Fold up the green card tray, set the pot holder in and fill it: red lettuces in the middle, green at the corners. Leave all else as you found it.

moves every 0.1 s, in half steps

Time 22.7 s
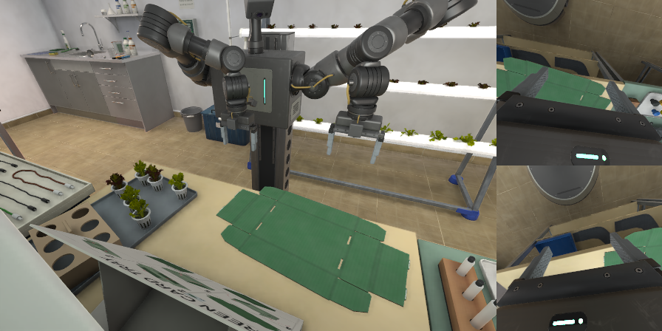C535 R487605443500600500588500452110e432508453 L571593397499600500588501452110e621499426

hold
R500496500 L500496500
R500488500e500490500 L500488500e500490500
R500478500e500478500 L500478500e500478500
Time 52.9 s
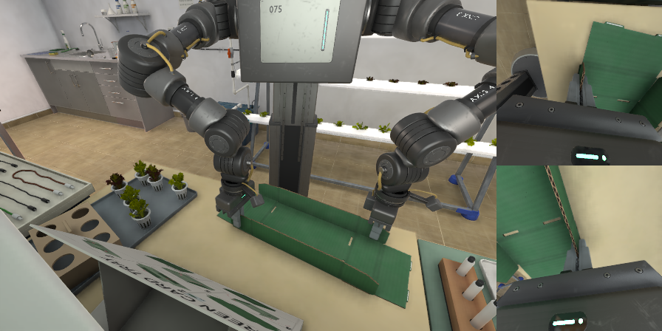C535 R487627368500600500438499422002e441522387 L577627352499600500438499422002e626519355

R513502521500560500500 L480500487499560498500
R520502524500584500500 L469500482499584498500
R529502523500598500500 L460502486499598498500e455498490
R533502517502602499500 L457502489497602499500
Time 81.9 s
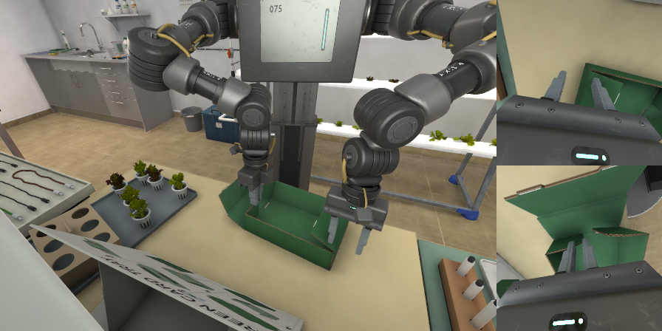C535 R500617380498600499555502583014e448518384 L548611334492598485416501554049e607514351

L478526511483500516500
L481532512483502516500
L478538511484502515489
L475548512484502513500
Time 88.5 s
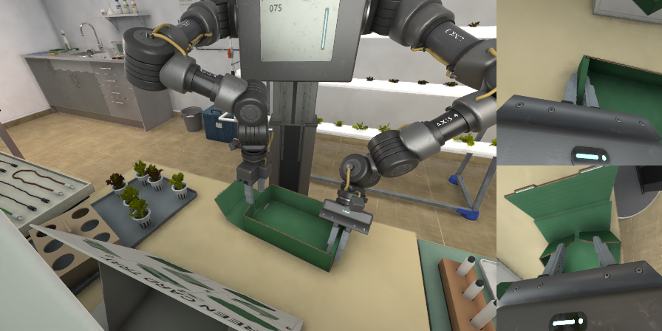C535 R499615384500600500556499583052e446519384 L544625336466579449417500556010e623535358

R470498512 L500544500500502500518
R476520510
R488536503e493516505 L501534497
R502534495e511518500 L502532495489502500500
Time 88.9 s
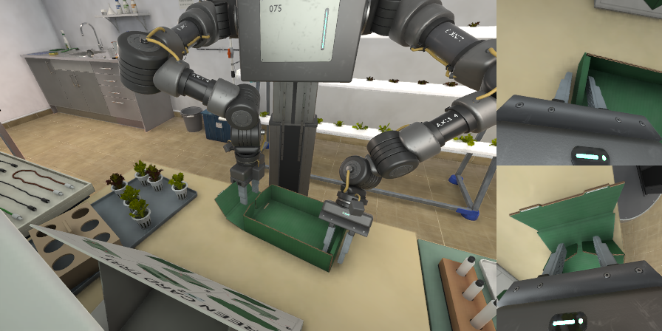C535 R495619386500600500557500582052e442520386 L544627337467582453417499556028e622534358

R513524488 L503530492485502495500
R519514484 L505532491484502491500
R522506480 L505534491484502491500
R520502481 L503536492485502495500
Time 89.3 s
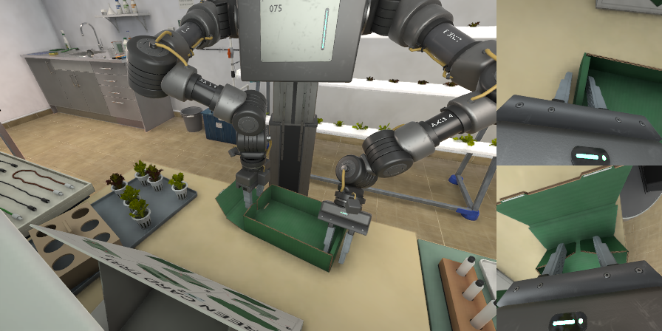C535 R500621384500600500556500583052e446523385 L545627336471581449417506556028e620535358

R515502483 L501534493
R508502488 L499522496493502505500
L497510497497502510480
L497506497496500512500
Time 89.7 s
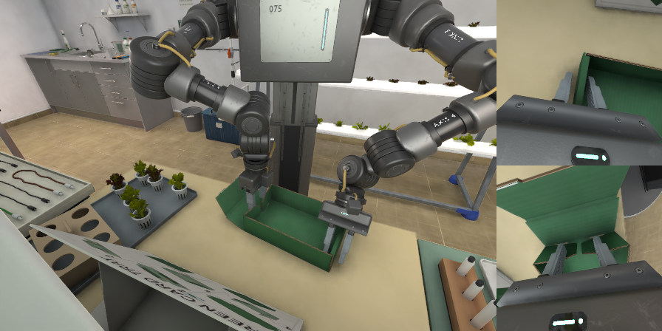C535 R501621382500600501557499582052e448523385 L544627337469582452418503557021e621535358

R501500497 L497502497494500513500
hold
L500506496493500505500
hold
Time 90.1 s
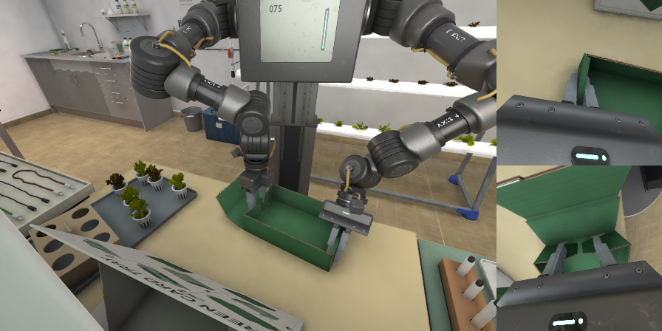C535 R501621382500600500557500582052e448523385 L544626336467581451417500556009e623535358

hold
hold
hold
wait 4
R500476500500500500460
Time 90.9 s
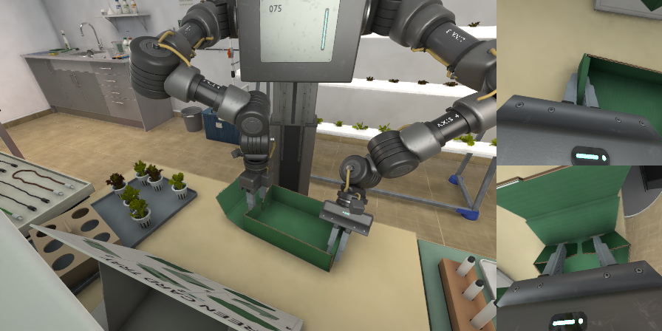C535 R501621382500600501557499582052e448523385 L544626336467581452417500556009e623535358

R500452500500496500460
R494440502500482500460
R486442508502464499500
R475452514503442501473
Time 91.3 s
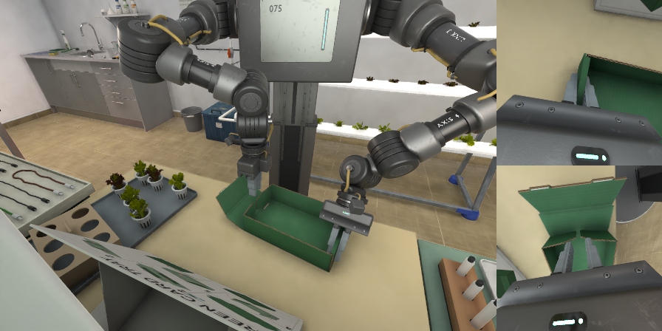C535 R499609384501600501541499591016e445514384 L544626336467581451417500556009e623535358

R468466522500428500500e476456505
R459476527500422500500
R452484532500424500500
R442494538500424500500
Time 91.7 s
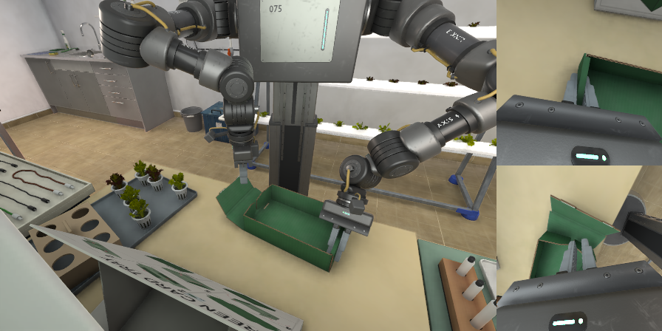C535 R490604390500600500485500599011e438506386 L544626336467581451417500556009e623535358

R432502545502420499500
R428504546502422499500
R428508542500424500500
R438522516500436500500e442512538
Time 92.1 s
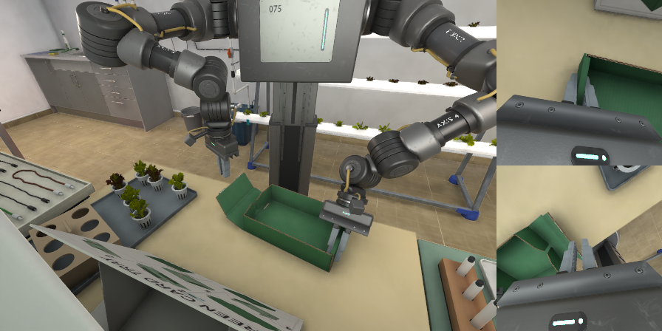C535 R475605399500600501435500576011e423507394 L544626336467581451417500556009e623535358

R445540487500450500500e455518533
R453554458500462500500
R463560444500470500500
R493548451500482500500
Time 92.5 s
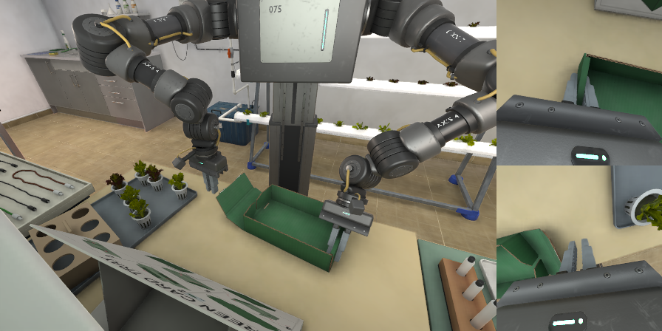C535 R466616390500600501418500557011e416512399 L544626336467581452417500556009e623535358

R524530462
R542512470
R543502472498502501506
R535494475
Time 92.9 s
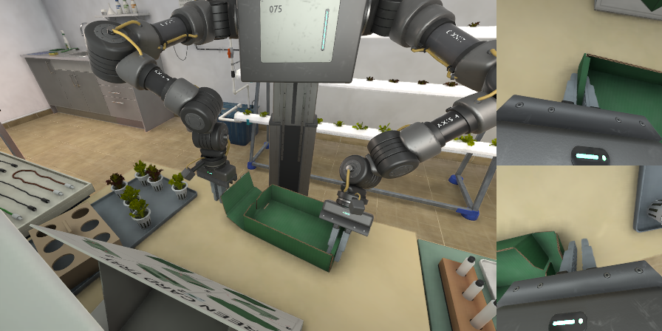C535 R474619384500600500418500557016e423515395 L544626336467581451417500556009e623535358

R527488481500500500513
R527484481
R530480479500500500507 L499506498
R532478478
